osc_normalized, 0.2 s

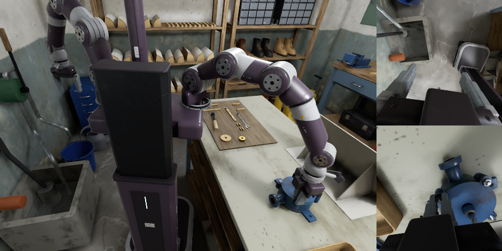R -216 -589 81, -1 0 -100, 99 16 -1, 12. L 237 498 263, 0 0 -100, 0 -100 0, 94. Base. Camera -704 -206 716, 82 6 -56, 8 -100 2

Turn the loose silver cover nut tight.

[-0.002, 0.005, -0.002, -0.005, 0.000, -0.636, 1.00, 0.000, 0.000, 0.000, 0.000, 0.000, 0.000, -1.00, 0.000, 0.000, 0.000]
